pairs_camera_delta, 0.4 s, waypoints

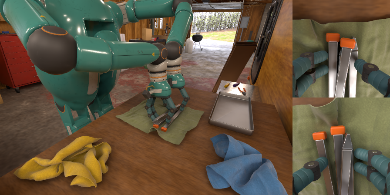R 57 77 595, 10 94 33, -80 -12 59, 38, tips 0 -28 145, 12 27 146, -12 27 146. L 128 40 683, 11 94 32, 80 10 -59, 38, tips 0 28 146, 12 -27 146, -12 -27 147. Base. Camera 1138, 3 -91 -41

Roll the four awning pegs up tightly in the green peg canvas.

R: position x=+3 y=+1 z=-1 grip=-1 thumb thumb_x=+0 thumb_y=+0 thumb_z=+0 index index_x=+0 index_y=+1 index_z=+0 middle middle_x=+0 middle_y=+0 middle_z=+0 | L: position x=+4 y=+1 z=-2 rotation rx=-0.1 ry=+0.0 rz=-0.1 grip=-1 thumb thumb_x=+0 thumb_y=+0 thumb_z=+0 index index_x=+0 index_y=+1 index_z=+0 middle middle_x=+0 middle_y=+0 middle_z=+0 | base forward=+0 left=+0 turn_left=+0.0
